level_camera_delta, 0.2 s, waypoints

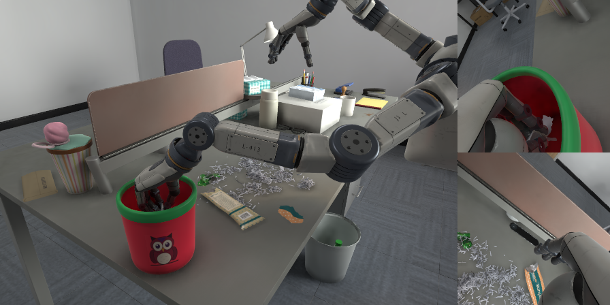R 176 122 898, 0 100 0, -83 0 56, 96, tips 15 -12 123, 21 106 124, 4 106 125, -13 107 122, -28 104 102. L -149 387 552, 0 100 0, 98 0 -17, 0, tips 17 -36 123, 23 -47 125, 5 -44 124, -12 -47 122, -28 -49 109. Camera 496, 0 41 91, 100 0 0

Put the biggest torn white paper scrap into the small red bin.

R500500500 L500500500500500500506t499503501i499487502m499483502r499485500l499486501
